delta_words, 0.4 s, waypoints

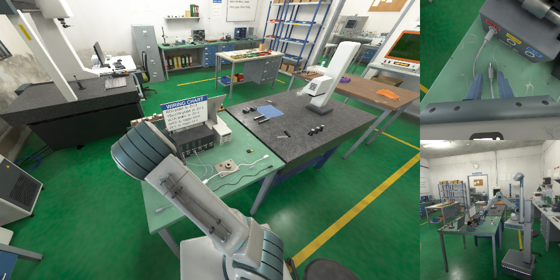R -275 670 483, -36 92 18, 42 -1 91, 27. Base. Head -10 42. Camera 748, 0 67 74, 100 0 0

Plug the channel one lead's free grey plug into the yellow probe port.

R left 2 down 64 away 1 cw 1 B500500500
